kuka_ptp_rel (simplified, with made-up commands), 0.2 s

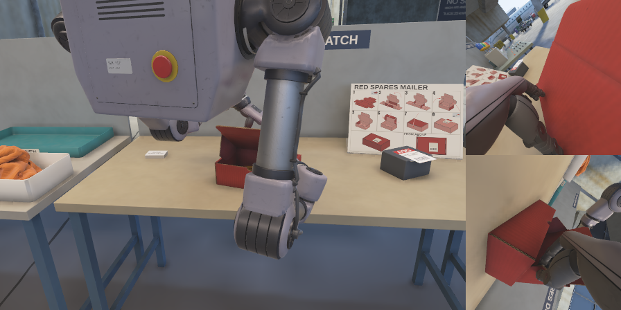R joints -22 -3 96 -77 39 -18, 437 -117 111, 100 -1 -9, 1 100 4, 0, tips 15 40 124, 21 52 125, 5 54 125, -12 58 120, -29 50 109. L joints 33 -6 66 -147 93 101, 547 18 121, 0 -1 -100, -7 100 -1, 96, tips 15 10 124, 26 -102 126, 5 -104 125, -16 -104 122, -39 -100 104. Torso joints 505. Base. Camera -523 -352 520, 85 38 -37, 39 -92 -4

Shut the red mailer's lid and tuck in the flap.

R: PTP_REL {A1 -0.08, A2 0.00, A3 0.04, A4 0.02, A5 0.01, A6 -0.02}
R: SET_thumb({thumb_x -2.9, thumb_y -12.6, thumb_z 5.3})
R: SET_index({index_x 1.0, index_y 10.7, index_z 6.0})
R: SET_middle({middle_x 0.0, middle_y 2.7, middle_z 1.6})
L: PTP_REL {A1 -0.30, A2 0.02, A3 -0.51, A4 -0.01, A5 -0.64, A6 -0.46}
